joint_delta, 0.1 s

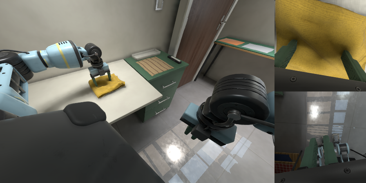R joints 135 16 -95 111 -84 84 -86, 424 -4 101, 8 1 -100, 0 -100 -1, 14. L joints 132 90 -103 99 -91 86 89, 415 565 35, 0 0 -100, 99 -17 0, 90. Torso joints 315. Base. Head 42 45. Camera 203 54 438, 52 47 -71, 67 -74 0

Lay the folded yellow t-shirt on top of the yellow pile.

L495499498499499493500500 B500500500
